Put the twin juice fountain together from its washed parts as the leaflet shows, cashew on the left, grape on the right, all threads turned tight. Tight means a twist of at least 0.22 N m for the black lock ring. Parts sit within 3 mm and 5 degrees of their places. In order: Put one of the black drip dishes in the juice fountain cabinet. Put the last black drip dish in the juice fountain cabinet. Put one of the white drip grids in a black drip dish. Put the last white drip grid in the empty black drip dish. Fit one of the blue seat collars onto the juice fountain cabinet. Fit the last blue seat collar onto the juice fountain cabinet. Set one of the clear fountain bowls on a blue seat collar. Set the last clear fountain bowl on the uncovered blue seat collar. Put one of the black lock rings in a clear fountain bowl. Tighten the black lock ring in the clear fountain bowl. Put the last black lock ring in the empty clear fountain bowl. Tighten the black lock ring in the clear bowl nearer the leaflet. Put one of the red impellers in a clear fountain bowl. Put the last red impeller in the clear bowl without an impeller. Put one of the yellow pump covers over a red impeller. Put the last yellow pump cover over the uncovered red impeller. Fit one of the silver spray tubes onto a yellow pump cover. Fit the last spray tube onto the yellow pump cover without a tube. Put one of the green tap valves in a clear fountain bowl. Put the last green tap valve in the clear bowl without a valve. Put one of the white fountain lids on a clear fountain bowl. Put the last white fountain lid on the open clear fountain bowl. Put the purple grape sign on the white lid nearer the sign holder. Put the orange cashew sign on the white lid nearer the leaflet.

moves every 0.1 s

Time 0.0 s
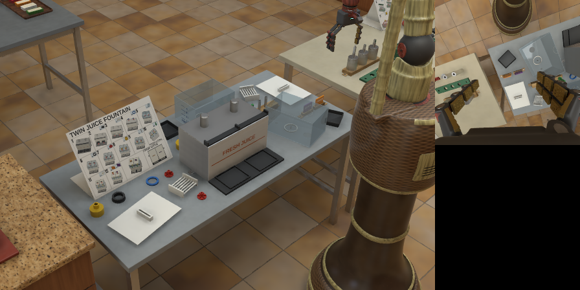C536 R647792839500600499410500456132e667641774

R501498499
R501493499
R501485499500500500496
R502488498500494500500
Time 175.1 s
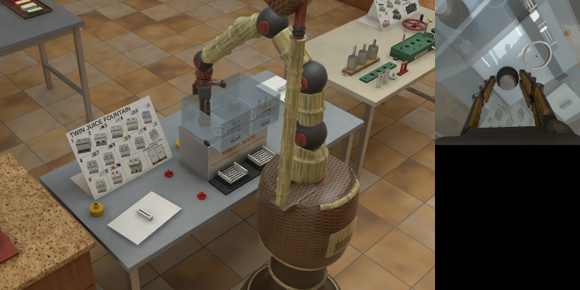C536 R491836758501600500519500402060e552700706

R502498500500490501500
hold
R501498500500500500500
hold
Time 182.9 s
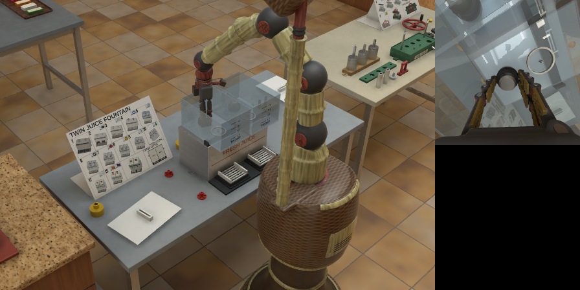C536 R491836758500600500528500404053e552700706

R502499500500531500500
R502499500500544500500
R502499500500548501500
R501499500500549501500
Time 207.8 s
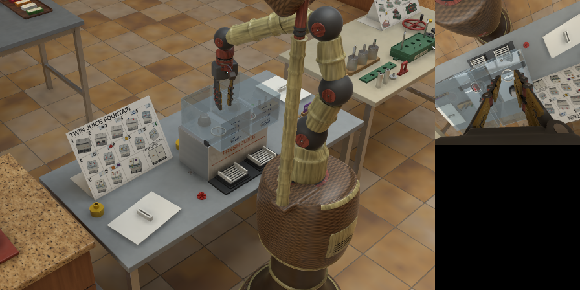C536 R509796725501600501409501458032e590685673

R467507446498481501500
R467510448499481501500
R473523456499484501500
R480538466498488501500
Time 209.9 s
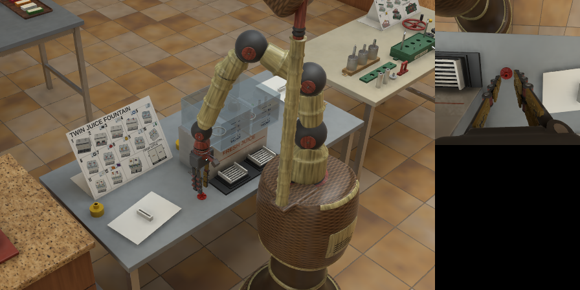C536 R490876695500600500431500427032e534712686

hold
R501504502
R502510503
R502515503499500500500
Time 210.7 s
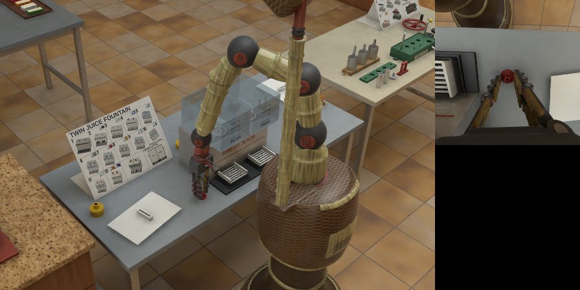C536 R490885696500600500431500428032e527718688

hold
hold
R501498500500500500475
hold
hold
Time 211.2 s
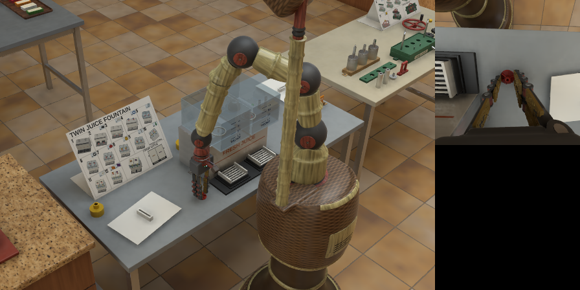C536 R490885696500600500431500428032e527718688

hold
hold
hold
hold
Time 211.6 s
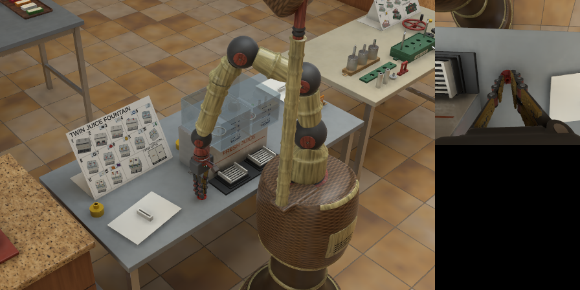C536 R490885696500600500431500428013e527718688

hold
hold
hold
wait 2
R501488500
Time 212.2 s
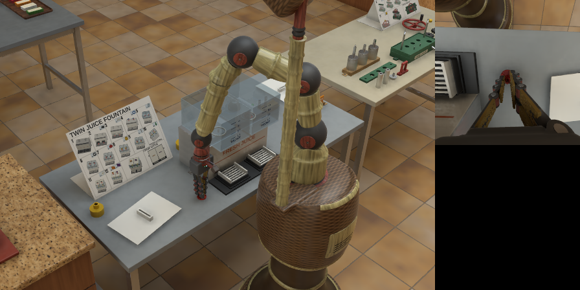C536 R490885696500600500431500428012e527718688

R501476500
R502460502500501500500
R503448503
R503439506500502500500
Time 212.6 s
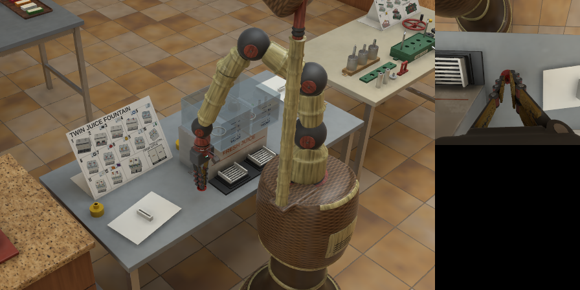C536 R490870697499600500431500428012e538708686

R504437509
R505437511500503499500
R505437512500504499500
R505436512500503499500
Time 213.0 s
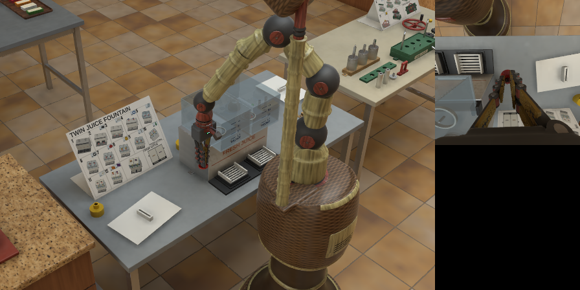C536 R492844701499600500428499431012e558695683

R505436512500503499500
R506436513500504499500
R506437513500504499500
R506437513500503499500
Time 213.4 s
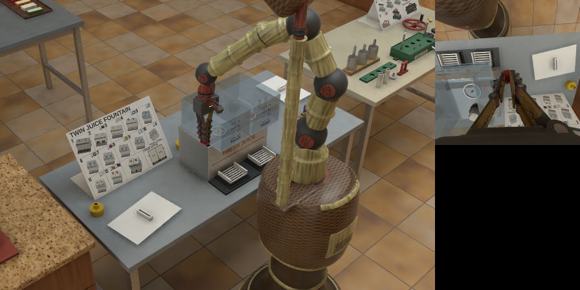C536 R493817706499600500424499435012e576688679

R506438516500504499500
R510448527500507499500
R516461541500511499500
R520474552500514499500
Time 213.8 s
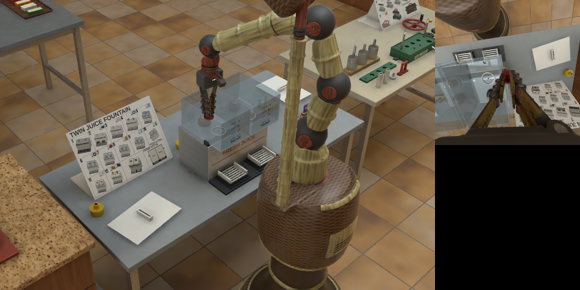C536 R497796717499600499418499443012e585685676

R521483557501515499500
R521501553502514499500
R518519544502512499500
R511541526501507499500
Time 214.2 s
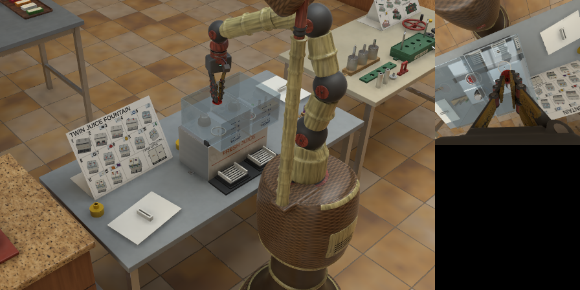C536 R505796739499600499408499460012e582685680

R505554510
R502555501
R501546499
R502533499
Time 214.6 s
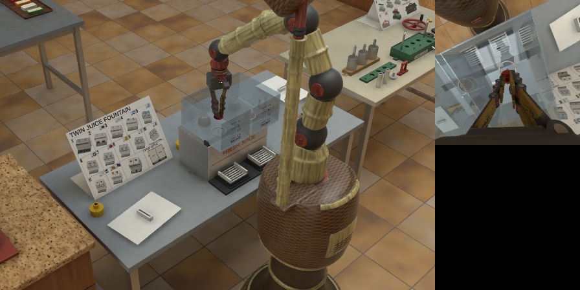C536 R506818741500600499408500462012e573689687

R502522500
R502510500
hold
hold
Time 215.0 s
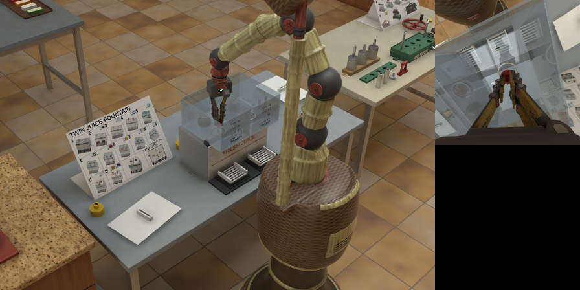C536 R506824741500600500408500462012e571690689

hold
R501499500
hold
hold
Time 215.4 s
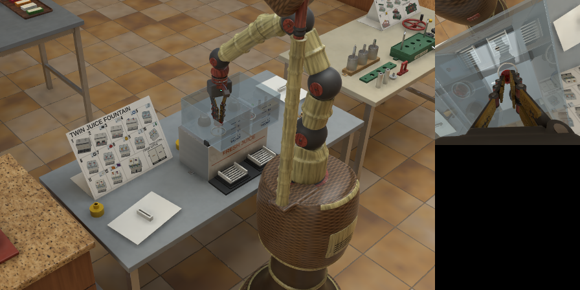C536 R506824741500600500408500462012e570690689

hold
R501499500
R501501500
R501503500
R501504501
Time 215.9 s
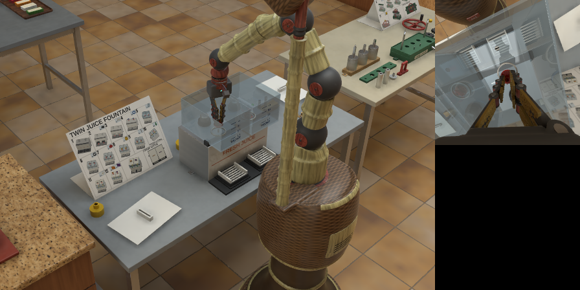C536 R506825741500600500408500462012e570690690

R501504501499500499500
R501503500
R501503500
R501503500
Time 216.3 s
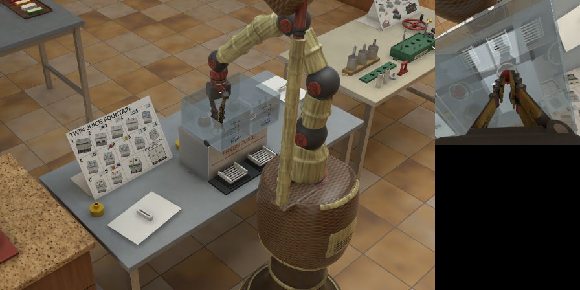C536 R506827742501600499408501462012e568691691

R502504500
R502504500
R502504500
R501503500
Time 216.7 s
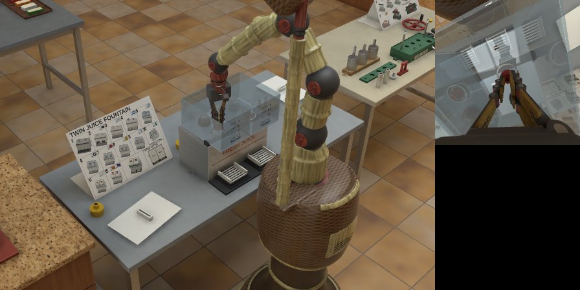C536 R506830742501600499408501462012e567692692

R501503500
R501504500
R502504500
R501498500
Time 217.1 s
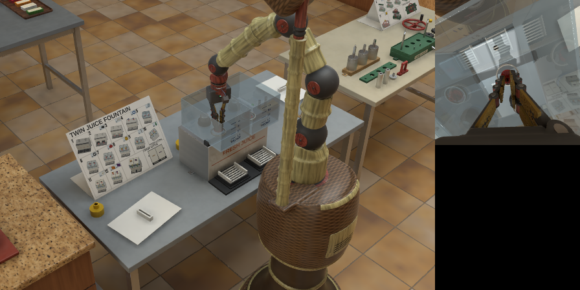C536 R506832742501600499408501462012e566692693

hold
hold
hold
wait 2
R501497500
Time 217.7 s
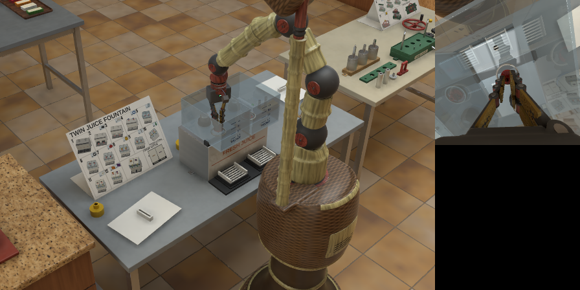C536 R506831742501600499408501462012e566692693

R501496500
hold
hold
hold
R502498500
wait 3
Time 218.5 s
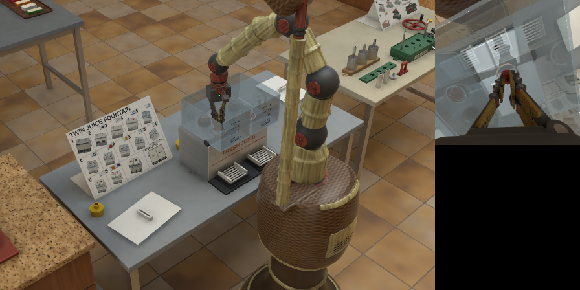C536 R506830742501600499408501462012e567692693

hold
R502499499
R502500499
R502502500
R502504500
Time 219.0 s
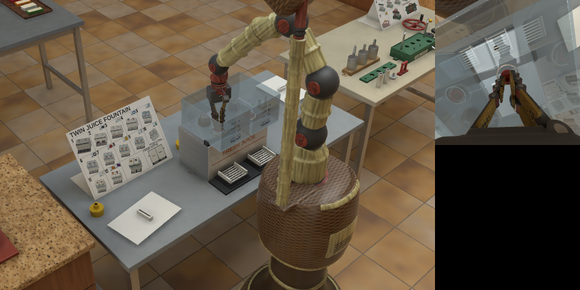C536 R506831742501600499408501462012e566692693

R502504500
R501503500
R501503500
R501503500
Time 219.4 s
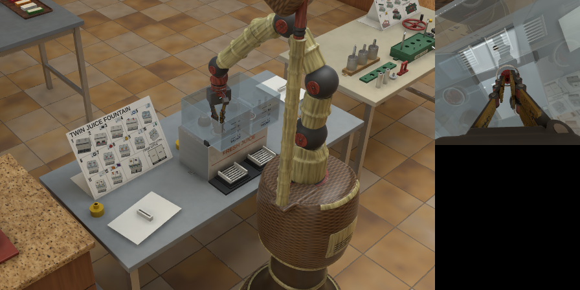C536 R506834742501600499408501462012e565693694

R502503500
R502502499
hold
hold
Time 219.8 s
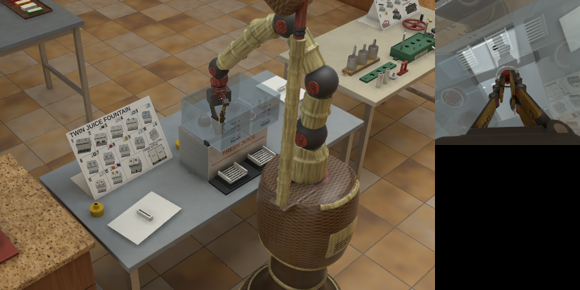C536 R506835741501600499408500462012e565693694

R501499500
hold
R501499500499500500512
hold
hold
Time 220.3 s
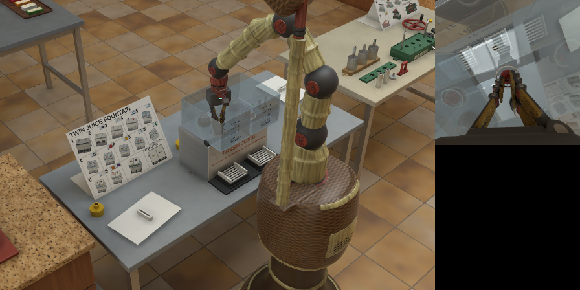C536 R506835742501600498407500462015e564693694

hold
hold
hold
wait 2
R502489500
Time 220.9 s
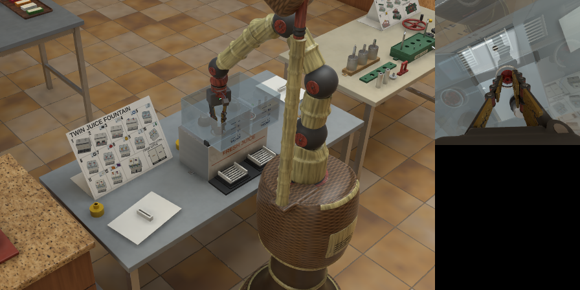C536 R506835742501600498407500462024e564693695

R502476500
R501460500
R502449500
R501441500
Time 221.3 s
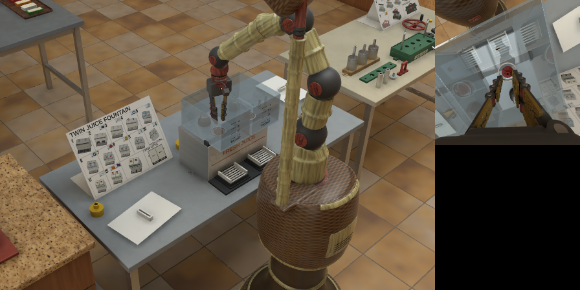C536 R506820742501600499408500462024e572689688

R500438499500500500500
R493441495500499500500
R484450490499497500516
R467472481499494500500
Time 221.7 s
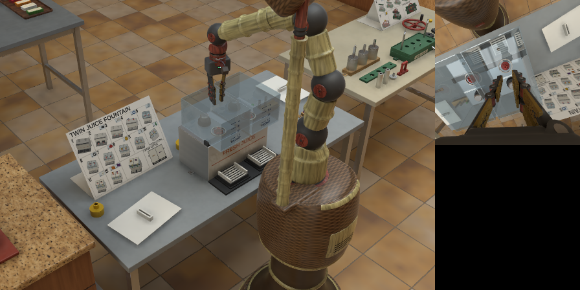C536 R503796739500600499408499460024e579686682

R454496473500492499500
R449513470500491499500
R449519469499491501500
R451522469499491501500
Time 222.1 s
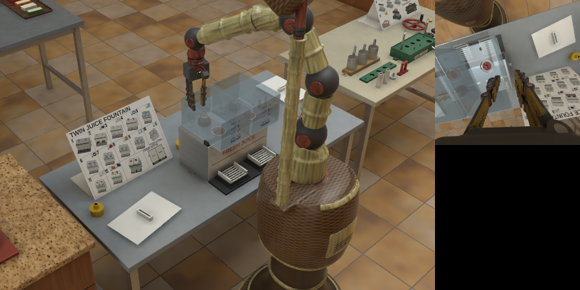C536 R482799728501600499414501449039e567688685

R452523470499490501500
R453525470499491502500
R453527471500491502500
R453528471500491502500
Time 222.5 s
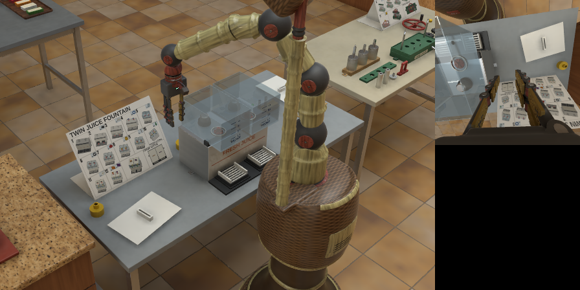C536 R461810715502600500422501438040e550693687

R452529471499491502500
R453529471499491502500
R454529471500491501500
R454528471500492501500
